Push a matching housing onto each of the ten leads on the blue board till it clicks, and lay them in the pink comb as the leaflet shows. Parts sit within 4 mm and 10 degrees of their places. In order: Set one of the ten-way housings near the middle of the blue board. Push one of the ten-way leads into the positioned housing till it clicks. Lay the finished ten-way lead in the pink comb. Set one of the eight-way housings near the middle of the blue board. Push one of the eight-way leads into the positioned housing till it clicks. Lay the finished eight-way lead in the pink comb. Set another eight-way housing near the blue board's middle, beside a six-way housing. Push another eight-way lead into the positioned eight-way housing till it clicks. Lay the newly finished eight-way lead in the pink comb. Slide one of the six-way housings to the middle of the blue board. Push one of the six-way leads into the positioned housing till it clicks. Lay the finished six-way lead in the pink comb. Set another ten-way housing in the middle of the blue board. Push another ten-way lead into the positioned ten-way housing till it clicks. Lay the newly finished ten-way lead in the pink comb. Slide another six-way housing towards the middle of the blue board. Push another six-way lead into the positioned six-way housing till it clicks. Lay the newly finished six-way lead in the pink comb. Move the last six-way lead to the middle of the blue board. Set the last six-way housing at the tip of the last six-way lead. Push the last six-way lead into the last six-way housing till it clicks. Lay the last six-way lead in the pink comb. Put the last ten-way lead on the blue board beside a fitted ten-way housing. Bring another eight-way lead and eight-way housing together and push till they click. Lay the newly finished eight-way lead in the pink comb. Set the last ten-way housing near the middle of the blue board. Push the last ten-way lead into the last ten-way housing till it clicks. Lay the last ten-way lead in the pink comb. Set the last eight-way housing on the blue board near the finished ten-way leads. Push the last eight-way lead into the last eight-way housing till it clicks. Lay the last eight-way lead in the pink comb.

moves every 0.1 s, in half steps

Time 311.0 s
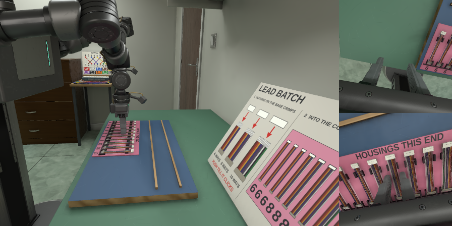C516 R453579443501600500513500401019e452479391 L435558505500600500512500401050e433464560

R498498499
R498490499
R499482497500500500531
R501472479
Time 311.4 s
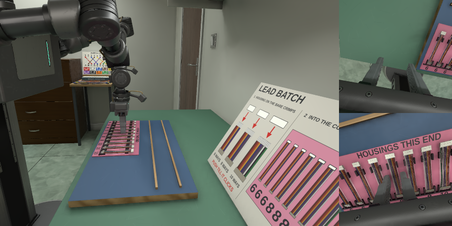C516 R453578443501600500513500401022e452477390 L435558505500600500512500401050e433464560

R503466452
R505464412
R505468382
R507474364e489468371
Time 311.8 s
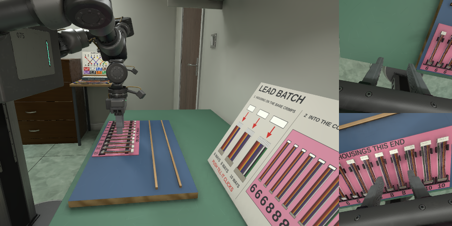C516 R454571425501600500513500401050e452472375 L435558505500600500512500401050e433464560

R507480364e480472370
R507482361e471476369
R506482363
R507482361
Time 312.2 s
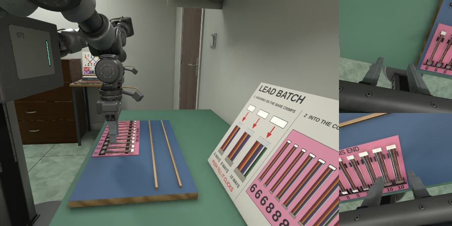C516 R455567401501600500513500401050e447467349 L435558505500600500512500401050e433464560

R506484363
R507484361e436490382
R507482364e430490392
R507482364e425494399
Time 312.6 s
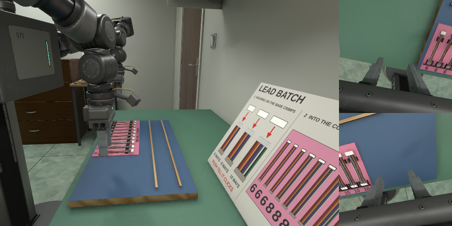C516 R457564371501600501513500401050e434465325 L435558505500600500512500401050e433464560

R507482364e422500407
R506482363499500502500e423502416
R509482362e425506428
R507482364e429508437
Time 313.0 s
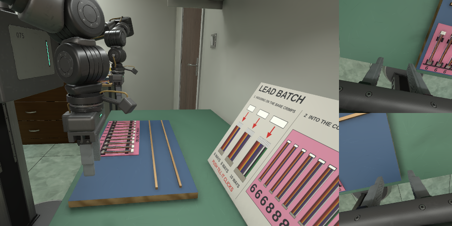C516 R458561347500600501513501401050e419466307 L435558505500600500512500401050e433464560

R507484368e434508447
R504486395
R503490426
R502494463
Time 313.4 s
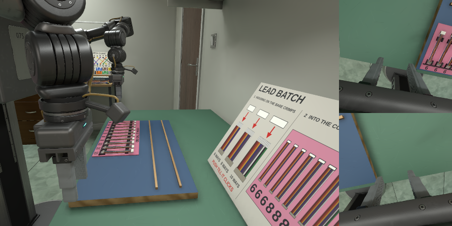C516 R459558324500600501513501401050e408467299 L435558505500600500512500401050e433464560

hold
hold
hold
hold
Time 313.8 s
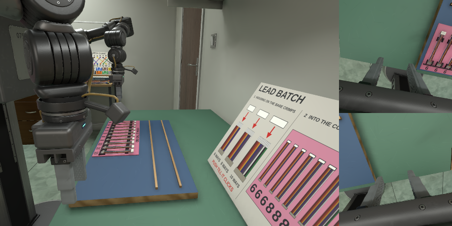C516 R459558324500600500513500401050e408467298 L435558505500600500512500401050e433464560

hold
hold
hold
hold
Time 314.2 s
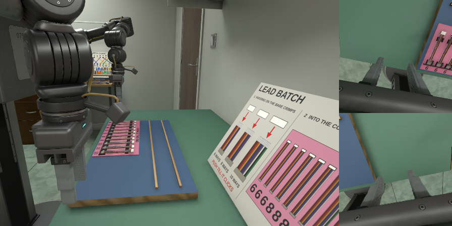C516 R459558324500600500513500401050e408467298 L435558505500600500512500401050e433464560

hold
hold
hold
hold
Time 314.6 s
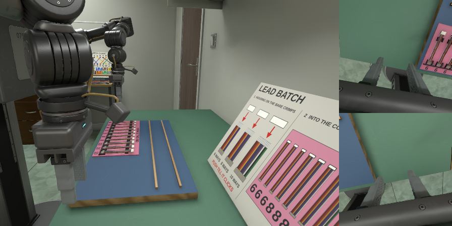C516 R459558324500600500513500401050e408467298 L435558505500600500512500401050e433464560

done
